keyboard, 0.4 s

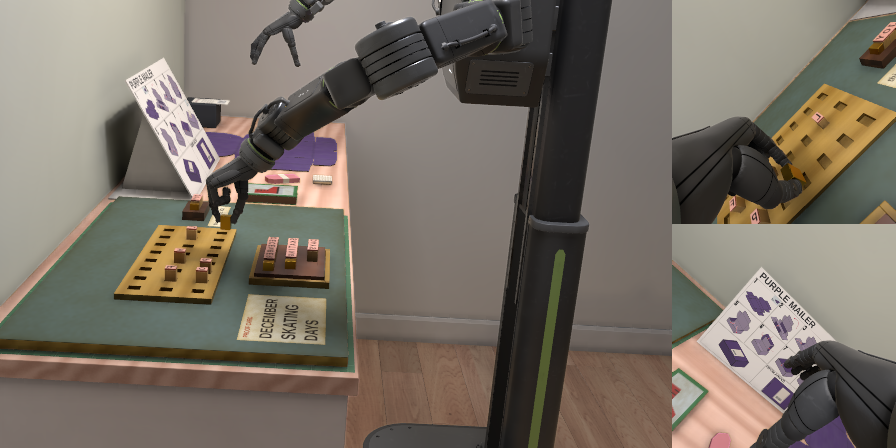R -125 243 2006, 0 100 0, -100 0 0, 81, tips 13 -10 103, 18 89 104, 3 90 105, -11 90 102, -24 88 86. L -167 447 1427, -1 100 0, 100 1 -10, 6, tips 13 -26 104, 13 -51 105, 6 -37 53, -8 -35 48, -18 -35 43. Base. Camera 1343, 2 30 95, 100 -6 0

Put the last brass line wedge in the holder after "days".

L> d83 s21 q3 x6
